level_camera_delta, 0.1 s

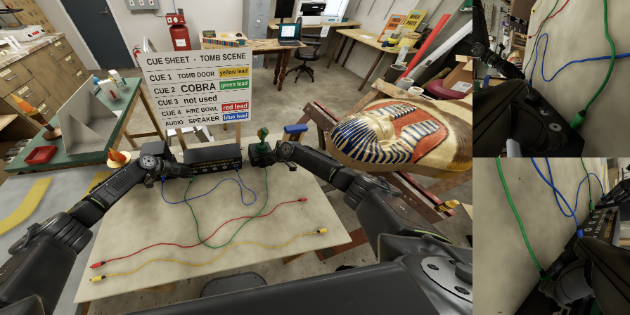R 143 643 498, 5 86 51, -95 20 -23, 0, tips 14 32 104, 13 51 105, 5 38 53, -8 36 47, -18 35 43. L -231 623 423, 8 86 50, -99 0 16, 15, tips 12 -20 105, 13 -58 105, 5 -37 62, -8 -34 56, -18 -33 50. Base. Camera 682, 0 76 65, 100 0 0

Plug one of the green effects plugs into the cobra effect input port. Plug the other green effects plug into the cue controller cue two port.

R500501502500500500499t504534480i507465478m500500500r500500500l500500500 L495502500500502500501t500500500i500500500m500500500l500500499 B500500500
